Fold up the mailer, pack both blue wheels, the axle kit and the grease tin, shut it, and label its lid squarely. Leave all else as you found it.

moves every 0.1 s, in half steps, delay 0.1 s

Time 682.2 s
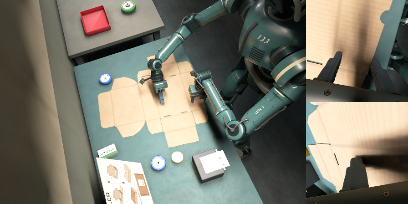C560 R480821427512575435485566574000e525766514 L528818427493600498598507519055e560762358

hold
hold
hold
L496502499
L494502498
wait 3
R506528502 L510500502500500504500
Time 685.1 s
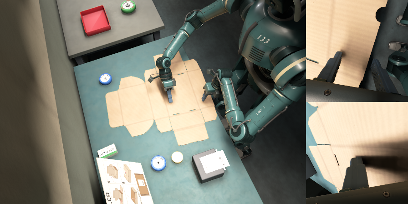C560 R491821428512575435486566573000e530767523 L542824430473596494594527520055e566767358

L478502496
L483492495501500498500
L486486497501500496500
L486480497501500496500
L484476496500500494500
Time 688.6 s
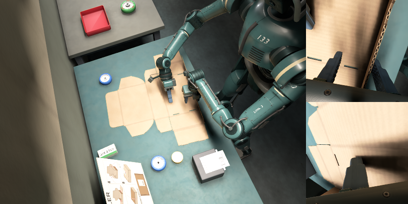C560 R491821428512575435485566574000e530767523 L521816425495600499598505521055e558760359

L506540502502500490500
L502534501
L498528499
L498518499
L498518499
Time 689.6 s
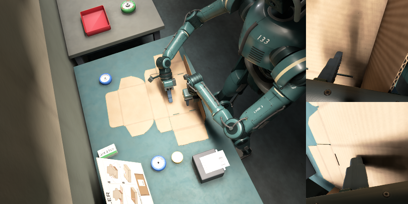C560 R492819429512576437485564575000e529766524 L522823426500600500598500521054e560762361

R504444581513498510500
R511444603515500512500
R517446610515500512500
R529450612510500517500
R542454611508500523500
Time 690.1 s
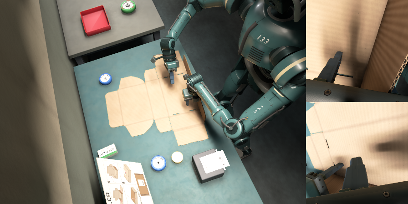C560 R495805453504584446479554582000e533756543 L522823426500600500598500521055e560762361

R555458610506500524500
R561462608505500526500
R560472599502502527500
R558482592503502525500
R552508576501500520500
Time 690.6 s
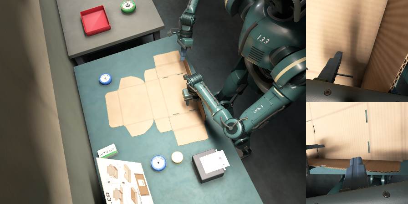C560 R511796482482585451468543585000e550724570 L522823426500600500598500521055e560762361

R543538560500500515500
R534560539498500510500
R528572528499500508500
R518558516
R508540507499500502500
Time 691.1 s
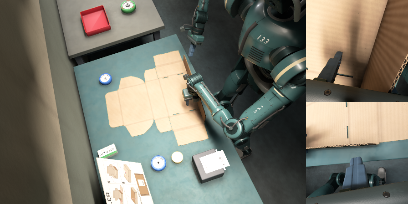C560 R522808494472582451464539585000e555710572 L522823426500600500598500521055e560762361

R483524493
R461514480
R449506478504500495500
R446502483504500491500
R448502475508502484500
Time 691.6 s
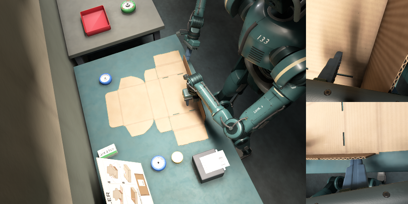C560 R515812491473583451465538585000e553719571 L522823426500600500598500521055e560762361

R452502459514504480500e461560474
R461502441521504474500 Le497498501
R469502432527504470500
R484502427530504469500
R498504424531504469500
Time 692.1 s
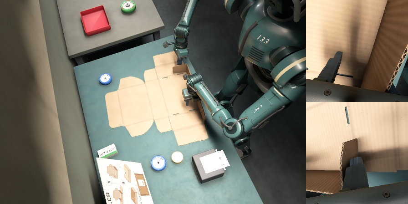C560 R505813476496595470477528593000e538741558 L522823426499600500598501521055e559762361

R517508429530502478500
R534512436528500483500
R541514456523500490500
R543512474515500495500
R528510489507500498500
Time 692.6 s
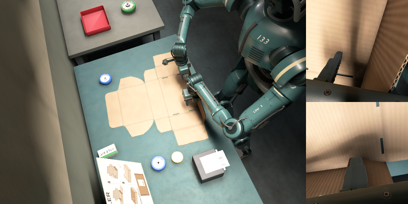C560 R512815462510599491480510597000e527752539 L522823426499600500598501521055e559762361

R512506498
hold
R502502501
hold
R484482502499500502500
R462454504501500509500
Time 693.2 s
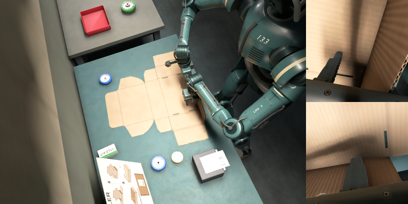C560 R515815461509599493480508598000e526754537 L522823426499600500598501521055e559762361

R442428510501500513500
R438420514505500510540
R429426521508500507540
R420448529507500503540
R404478535504500500540
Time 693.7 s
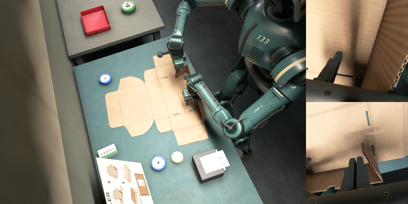C560 R501798464501600496479504598007e522746538 L522823426499600500598501521055e559762361

R391506541500500500539
R390526540496500499500
R385534541494500498500
R397546537e485500477
R418558532497500501500e488506476
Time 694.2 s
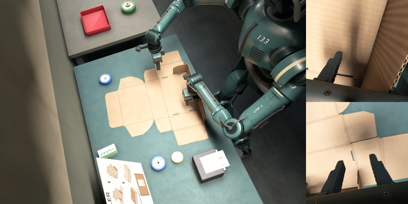C560 R473798475502600495479505598052e518743536 L522823426499600500598501521055e559762361

R445568526497500501500e494516476
R470576516
R487566510
R494548504
R497534503
